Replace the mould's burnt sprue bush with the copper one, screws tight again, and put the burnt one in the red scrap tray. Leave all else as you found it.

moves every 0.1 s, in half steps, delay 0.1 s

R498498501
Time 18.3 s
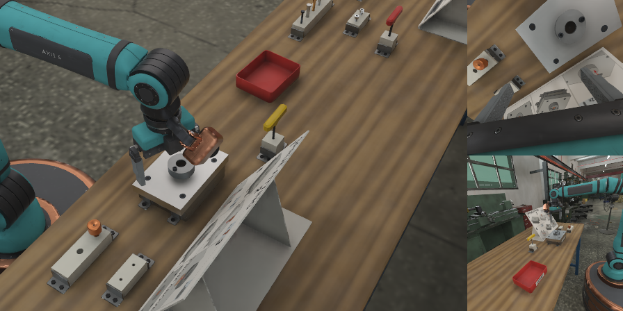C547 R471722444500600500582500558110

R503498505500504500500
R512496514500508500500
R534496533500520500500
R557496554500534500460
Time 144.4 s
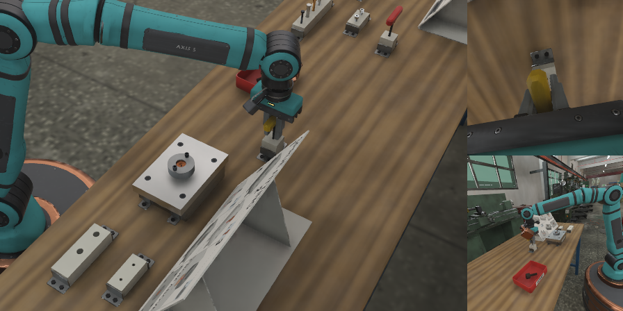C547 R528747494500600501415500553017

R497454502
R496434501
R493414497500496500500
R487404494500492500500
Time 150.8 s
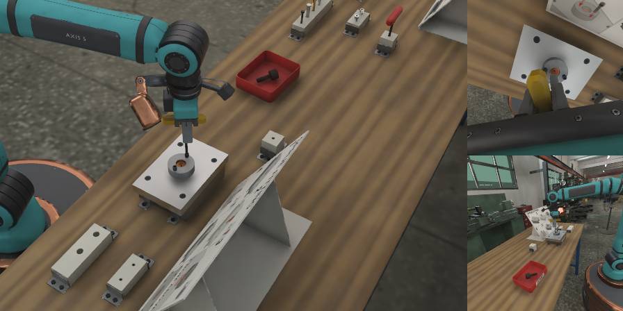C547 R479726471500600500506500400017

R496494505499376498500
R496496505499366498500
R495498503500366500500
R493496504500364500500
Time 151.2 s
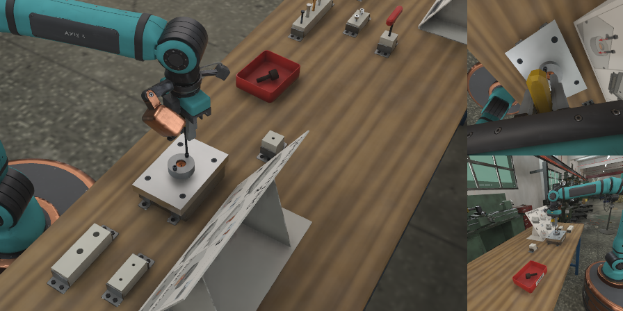C547 R479725472500600500572500431017

R492498503500364500500
R492496503499364498500
R493498500499364498500
R493498500499364498500
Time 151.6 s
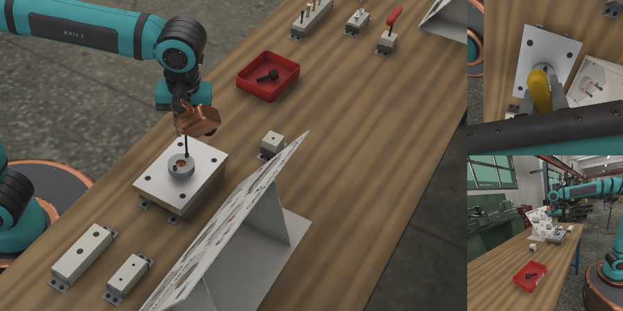C547 R478725473500600500600500507017

R493498497500364500500
R493498497500364500500
R493498497500364500500
R493498497502364499500
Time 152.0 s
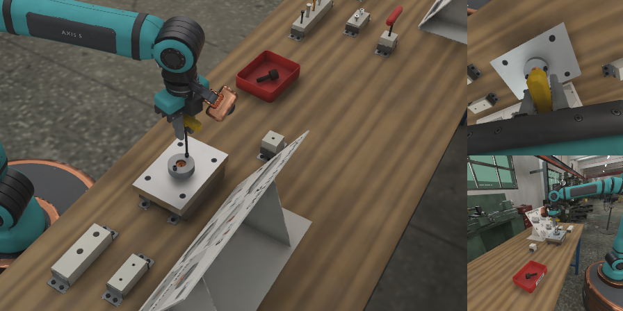C547 R478725472500600499563500578017

R495498496502364499500
R497498495500364500500
R498498497500364500500
R498496497500364500500
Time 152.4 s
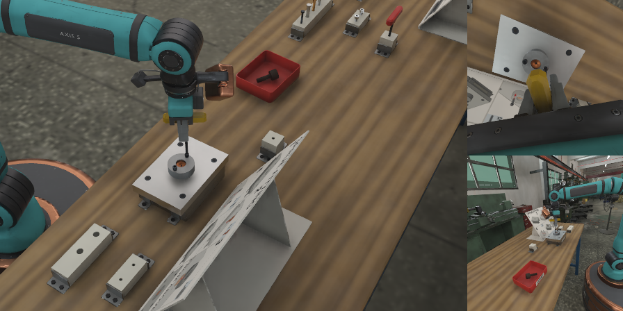C547 R477725471501600500485500599017

R499496496501364502500
R501498497501370502500
R501500497500404500500
R499502498500442500500
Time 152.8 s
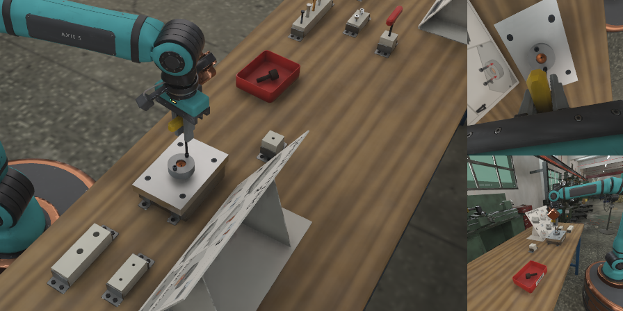C547 R478725471500600501424500565017

R497506499
R497510499500496500500
R497510502500522500500
R497504502500548500500
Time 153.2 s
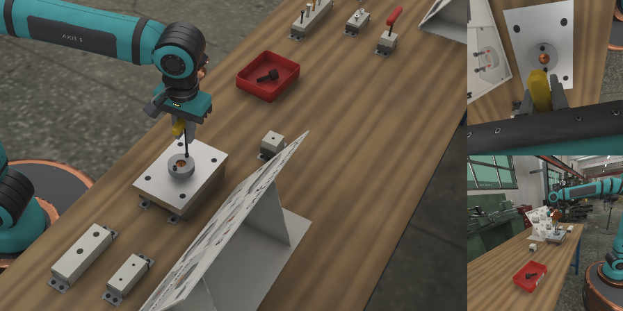C547 R478727471500600501410500544017

R495502503500582500500
R495502503500608500500
R495502503500626500500
R496502505500632500500
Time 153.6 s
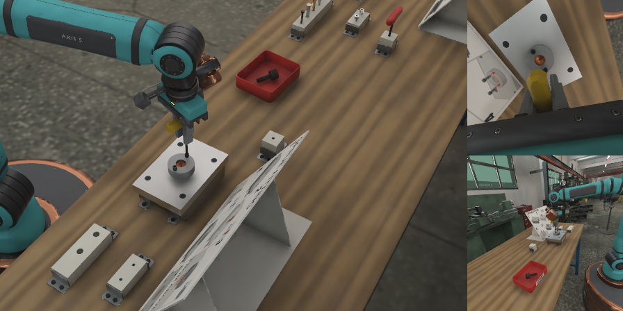C547 R477727471500600500442500582017

R496502505500634500500
R497502507498632501500
R499502506498632501500
R499502506500632500500
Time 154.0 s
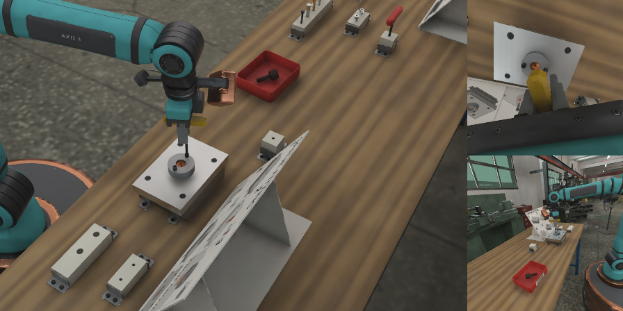C547 R477727472500600500518500598017

R501502504500634500500
R501502504500634500500
R502502503498634501500
R501502502498632501500
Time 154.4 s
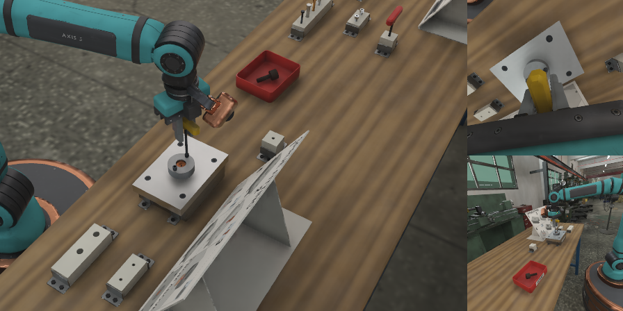C547 R478727472500600501583500555017

R501502502498634501500
R503502501500636500500
R502502499498638501500
R502502499498638501500
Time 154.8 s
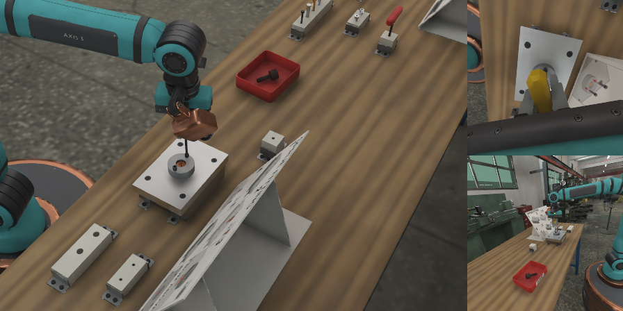C547 R479727472500600500598500478017

R501502497498638501500
R501502497500640500500
R499502496500632500500
R498502497500616500500
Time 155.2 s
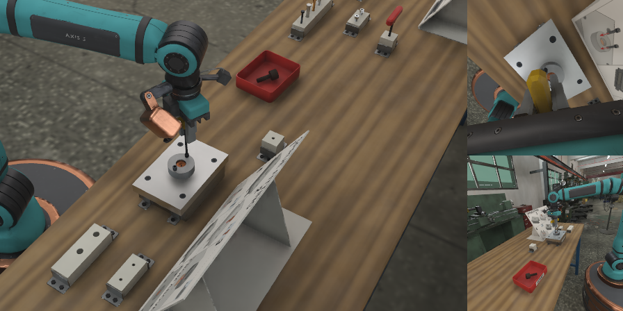C547 R479727472500600500558500419017

R498502497500586500500
R497502499500550500500
hold
hold
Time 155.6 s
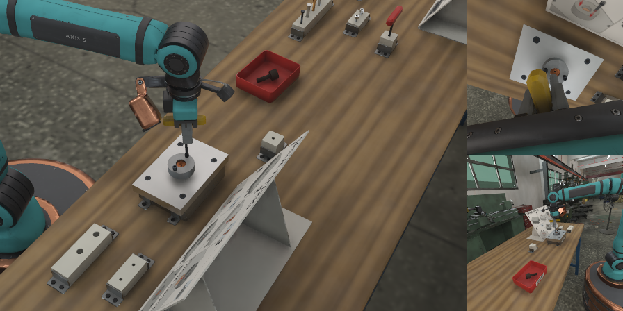C547 R479727471500600500505500400017

hold
R497492499500496500500
R497484502500486500500
R497482502500448500500
R496486505499406498500
